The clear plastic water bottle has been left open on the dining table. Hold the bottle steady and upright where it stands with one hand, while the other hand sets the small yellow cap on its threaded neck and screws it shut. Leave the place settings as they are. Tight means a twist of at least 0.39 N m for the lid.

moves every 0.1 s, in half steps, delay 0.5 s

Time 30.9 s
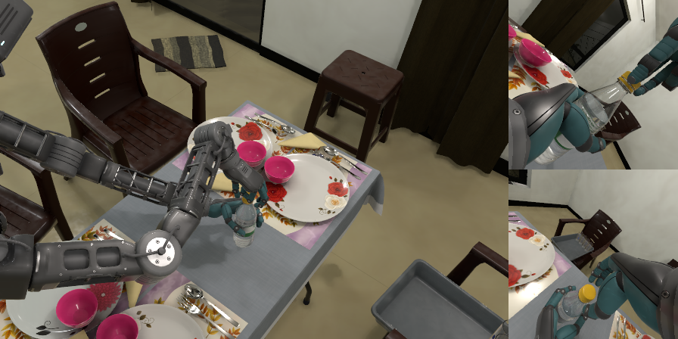C546 R517766473500600501592500460052t513513624i524579625m506581625r490541559e465728397 L521793471567512427426499432065t514495624i520413626m505417625r488415622e388757494

R491460490500480500500 L500500500e501496509
R487460489500480500500
R485464488499480502500e512486468
R483466487499480502500e511486466 L499500502
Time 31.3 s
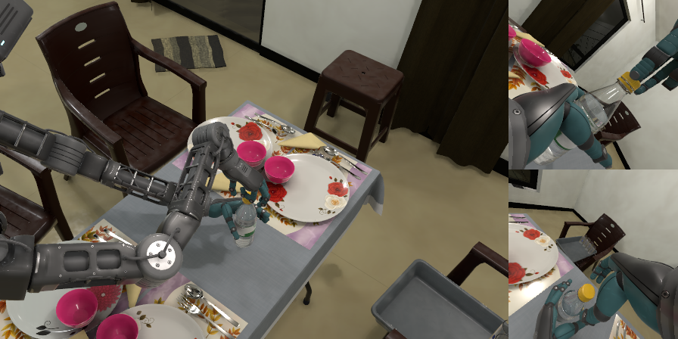C546 R516764473501600501594500466064t515507624i523585625m506586625r490540565e466728394 L521793471567512427426499432096t515512623i521394624m504395626r488393622e388756494

R479468483500480500500 L489498511
R477470481500480500500 L478496524e472514539
R474474479499480502500 L463492540e456520554
R474474479499480502500 L455488551e445522560
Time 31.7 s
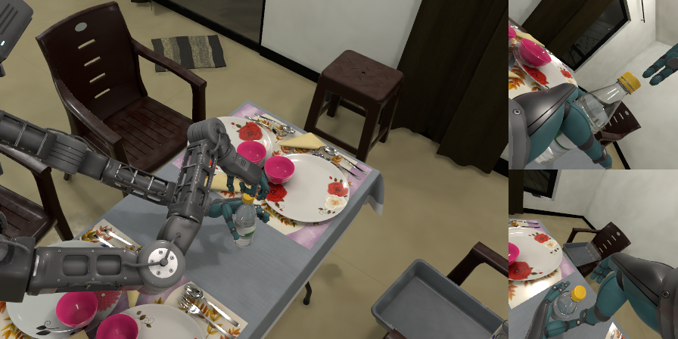C546 R514756472501600501598499479063t515507624i523585625m506586625r490540566e468726389 L521793471567512427426499432096t515512623i521394624m504394626r488393622e388756495

R472472479500480500500 L449486555e438522562
R472474479500480500500 L449486555
R472474479499480502500 L449486555
R474474477499480502500 L449486555
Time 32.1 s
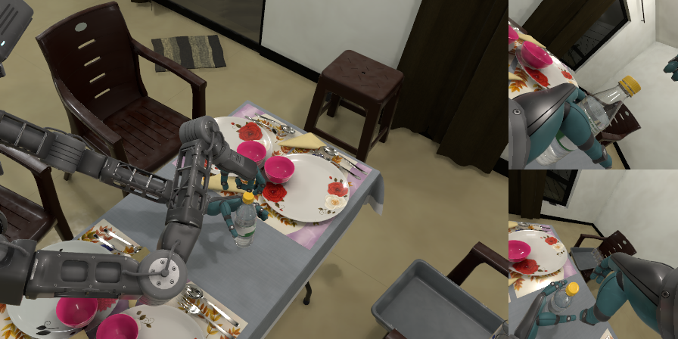C546 R510749468501600501600499494063t515507624i523585625m506586625r490540566e470724382 L519792473567512427426499432096t515512623i521394624m504394626r488393622e385758499

R477478481499482502500 L456488548
R482486485499486502500 L468490535
R490492492 L482494519
R497496497
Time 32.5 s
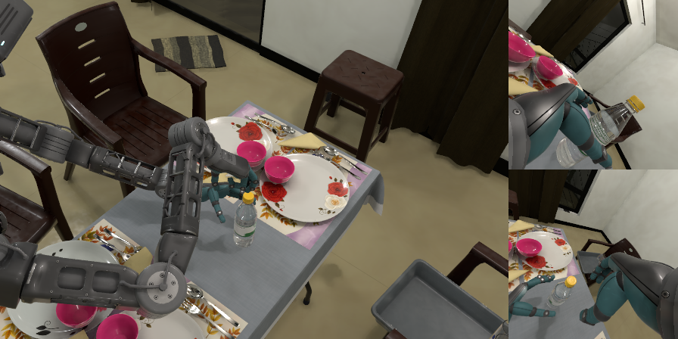C546 R505743464501600501600499509063t515507624i523585625m506586625r490540566e471723374 L509789484567512427426499432096t515512623i521394624m504394626r488393622e373762511

hold
hold
hold
hold
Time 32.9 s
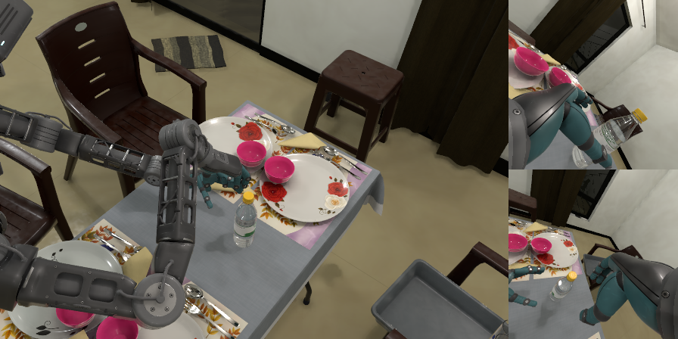C546 R500739460500600501598500521063t515507624i523585625m506586625r490540566e471722368 L500787494567512427426499432096t515512623i521394624m504394626r488393622e363762521

hold
R502498501
hold
hold
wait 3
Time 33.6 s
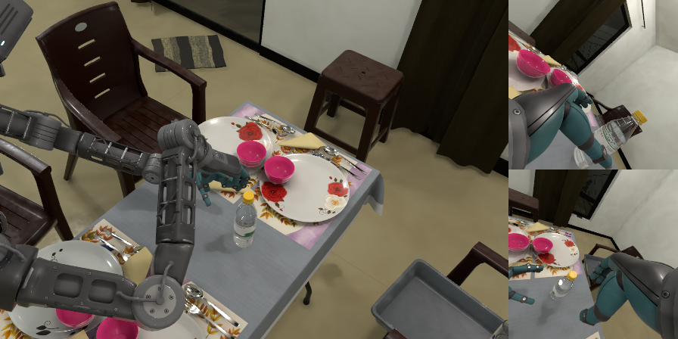C546 R499739459500600500598500522063t515507624i523585625m506586625r490540566e471722368 L499787495567512427426499432096t515512623i521394624m504394626r488393622e362762522

hold
hold
hold
hold
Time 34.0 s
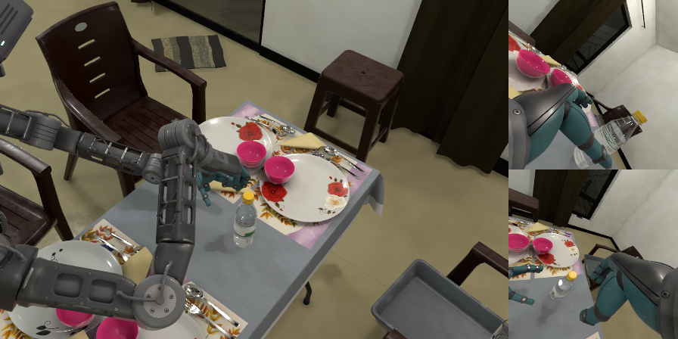C546 R499738460500600500598500522063t515507624i523585625m506586625r490540566e471722368 L499787495567512427426499432096t515512623i521394624m504394626r488393622e362762522

hold
hold
hold
hold
